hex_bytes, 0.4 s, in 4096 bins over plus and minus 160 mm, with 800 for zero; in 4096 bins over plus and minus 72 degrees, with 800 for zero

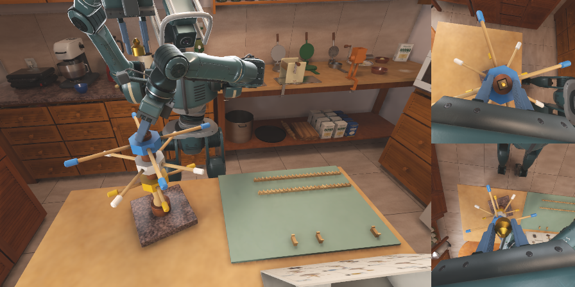R -208 118 627, 0 100 0, 91 0 42, 33. L -205 308 515, -49 87 2, 4 0 100, 40. Base. Camera 655, -2 56 83, 100 3 0

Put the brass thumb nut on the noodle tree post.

800800800800800800FEF7FD7FF805800800800785800800800
